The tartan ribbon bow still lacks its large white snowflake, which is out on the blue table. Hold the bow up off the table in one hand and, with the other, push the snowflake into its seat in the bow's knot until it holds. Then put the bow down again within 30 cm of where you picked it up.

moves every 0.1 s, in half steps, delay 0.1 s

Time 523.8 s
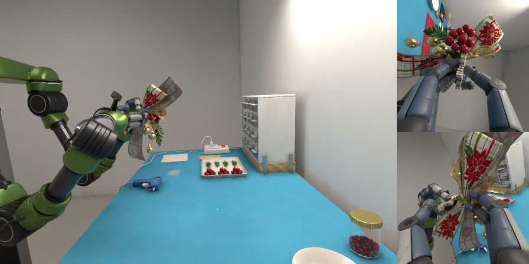C510 R449514429546495589584536459059t500436647i512518650m488507647e373577386 L445513443540505409510400499000t500507644i512490646m488490647e358587503

hold
hold
hold
hold
hold
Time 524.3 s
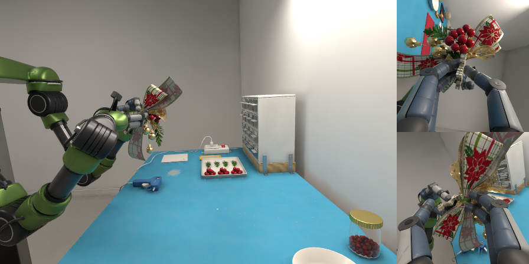C510 R449514429546495589584536459059t500436647i512517650m488507647e373577386 L445513443540505409510400499000t500507644i512490646m488490647e358587503

hold
hold
hold
hold
hold
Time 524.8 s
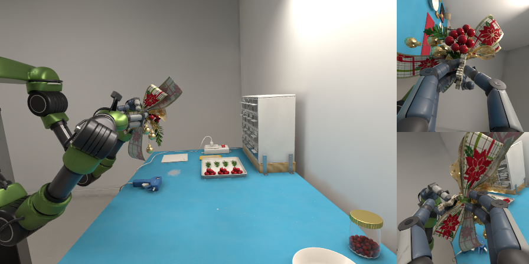C510 R449514429546495589584536459059t500436647i512518650m488507647e373577386 L445513443540505409510400499000t500508644i512490646m488490647e358587503

hold
hold
hold
hold
hold
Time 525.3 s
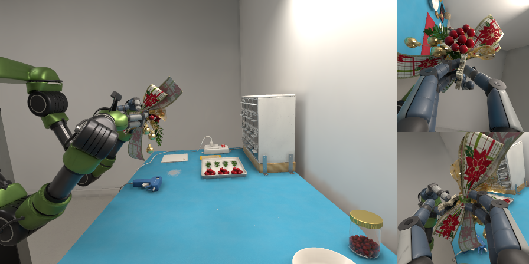C510 R449514429546495589584536459059t500436647i512518650m488507647e373577386 L445513443540505409510400499000t500508644i512490646m488490647e358587503

hold
hold
hold
hold
hold
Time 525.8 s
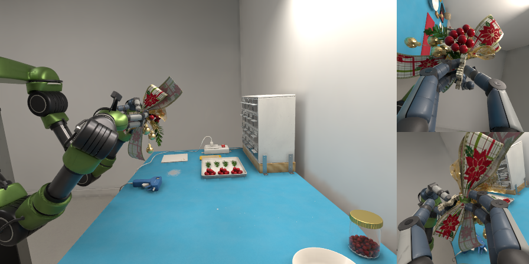C510 R449514429546495589584536459059t500436647i512518650m488507647e373577386 L445513443540505409510400499000t500508644i512490646m488490647e358587503

hold
hold
hold
hold
hold
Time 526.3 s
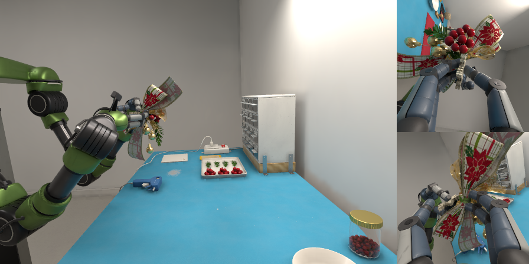C510 R449514429546495589584536459059t500436647i512518650m488507647e373577386 L445513443540505409510400499000t500508644i512490646m488490647e358587503

hold
hold
hold
hold
hold
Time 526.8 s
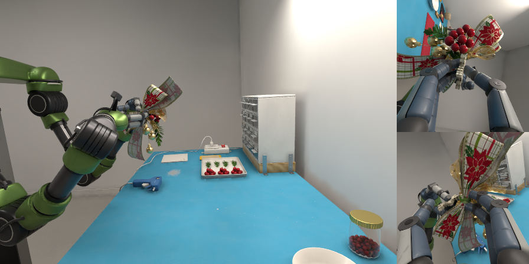C510 R449514429546495589584536459059t500436647i512518650m488507647e373577386 L445513443540505409510400499000t500508644i512490646m488490647e358587503

hold
hold
hold
hold
hold
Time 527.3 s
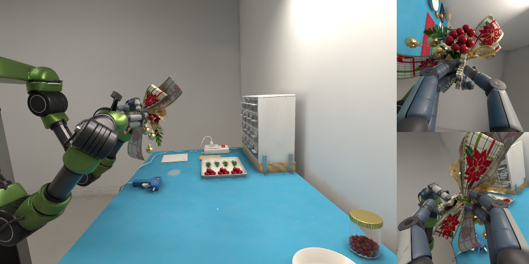C510 R449514429546495589584536459059t500436647i512518650m488507647e373577386 L445513443540505409510400499000t500508644i512490646m488490647e358587503

hold
hold
hold
hold
R496498505499504498500
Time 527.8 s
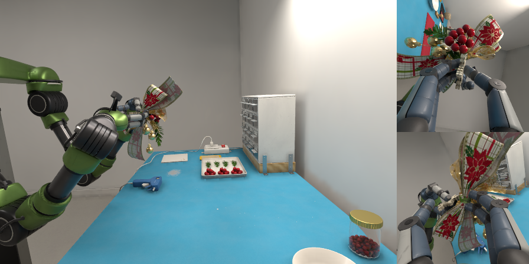C510 R449514429546495589584536459059t500436647i512518650m488507647e373577386 L445513443540505409510400499000t500508644i512490646m488490647e358587503

R496496505496508497500
R494496506496510497500
R493496504495512496500
R494496506495512496500
R494496506493512495500
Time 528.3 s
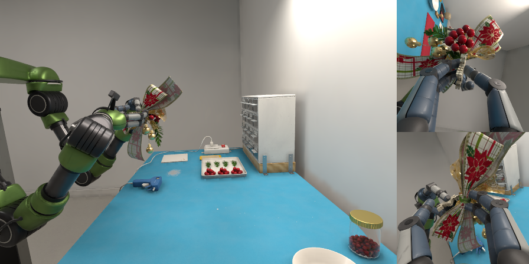C510 R449514429550496586582533453059t500436647i512518650m488507647e372578386 L444513443540505409510400499000t500508644i512490646m488490647e358587503

R494496506494512497500
R492496507494512497500
R495498507495512496500
R495498507494512494500
hold
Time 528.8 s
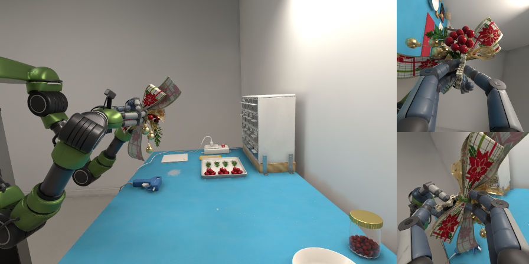C510 R448513429557498582579529446059t500436647i512518650m488507646e370579387 L445513443540505409510400499000t500507644i512490646m488490647e358587503

hold
Rm500502500
Rm500503500
Rm500504501
hold
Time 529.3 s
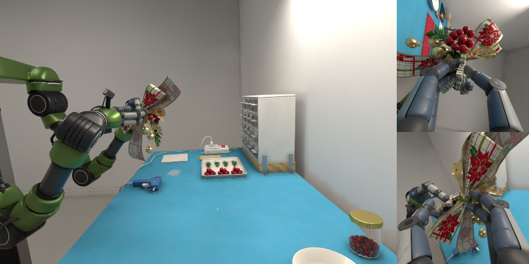C510 R448513430560499580577527443060t500436647i512519650m488508646e369580387 L445514443540505409510401499000t500507644i512490646m488490647e358587503

Rm500503502
hold
hold
R496498502
hold
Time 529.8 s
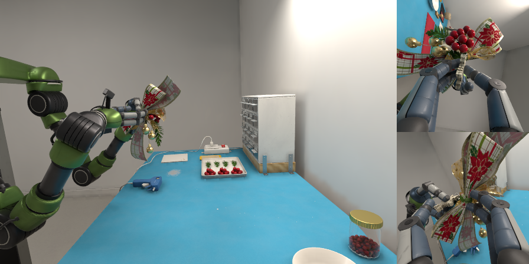C510 R448513430560499580577527443061t500436647i512520650m488509646e369580387 L445514443540505409510401499000t500507644i512490646m488490647e358587503

hold
hold
hold
hold
hold
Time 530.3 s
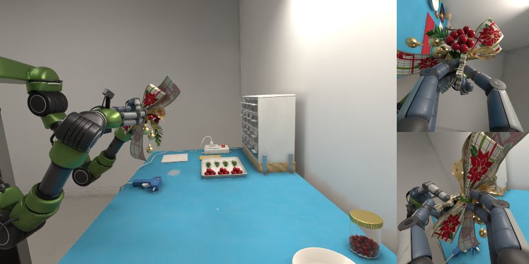C510 R448513430560499580577527443061t500436647i512520650m488509647e369580387 L445514443540505409510401499000t500507644i512490646m488490647e358587503

hold
hold
hold
hold
hold
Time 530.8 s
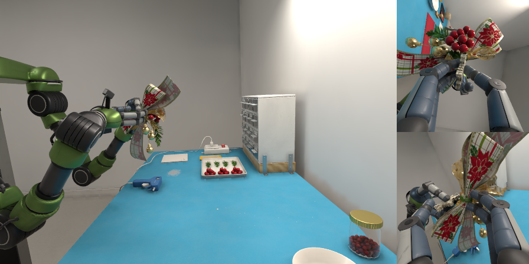C510 R448513430560499580577527443061t500436647i512520650m488509647e369580387 L445514443540505409510401499000t500507644i512490646m488490647e358587503

hold
hold
Rt500487498m500498500
Rt500486497m500497500
Rt500486496m500496500
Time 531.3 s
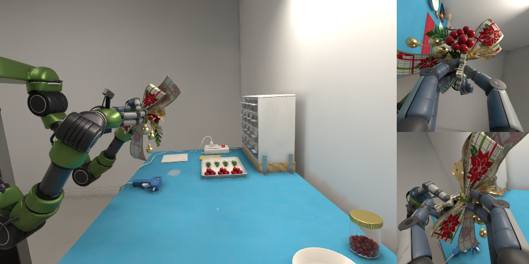C510 R448513430560499580577527443067t500430646i512520650m488509646e369580387 L445514443540505409510401499000t500507644i512490646m488490647e358587503

Rt500489496m500496500
Rt500493497
hold
hold
hold
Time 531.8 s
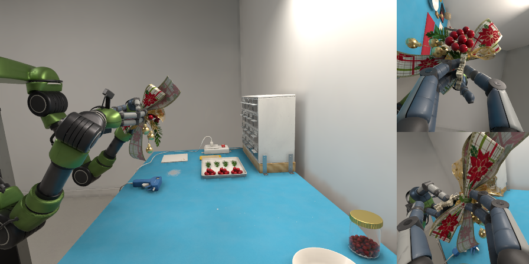C510 R448513429560499580577527443079t500417642i512519650m488507647e369580387 L445514443540505409510401499000t500508644i512490646m488490647e358587503

hold
hold
hold
hold
R496496505499504498500
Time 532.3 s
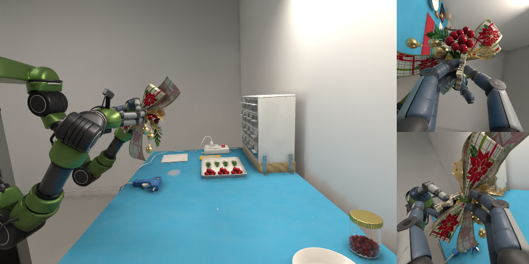C510 R448513429560499580577527443079t500417641i512519650m488507647e369580387 L445514443540505409510401499000t500508644i512490646m488490647e358587503

R494496506496510497500
R494496506494514497500
R492496507494516497500
R493496508493516495500
R493496508493516495500
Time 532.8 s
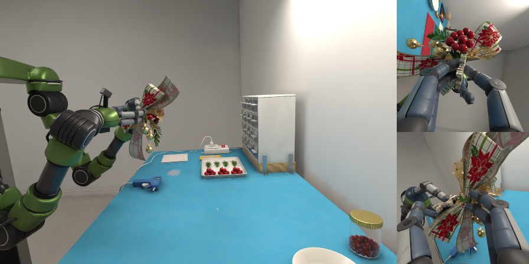C510 R448513430566500575573524436079t500417641i512519650m488507647e368581388 L444513443540505409510400499000t500508644i512490646m488490647e358587503

R493496508491516496500
R494498506494514497500
R494498506495510498500
hold
hold
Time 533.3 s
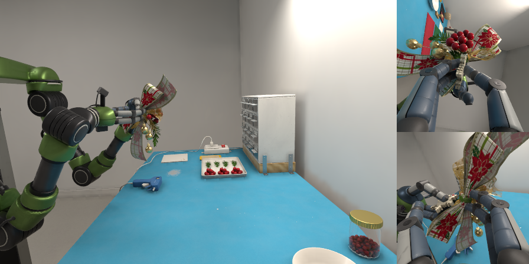C510 R447513430573503569567519428079t500417641i512519650m488507647e365582389 L445514443540505409510400499000t500507644i512490646m488490647e358587503

hold
hold
hold
hold
hold
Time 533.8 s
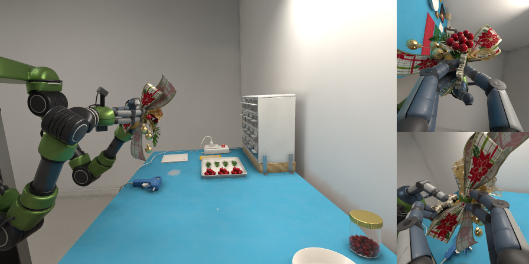C510 R447513430573503568567519428079t500417641i512520650m488507647e365582389 L445514443540505409510401499000t500507644i512490646m488490647e358587503

Rt500491494m500502499
Rt500490494m500503499
Rm500504499
Rm500504500
Rm500503501
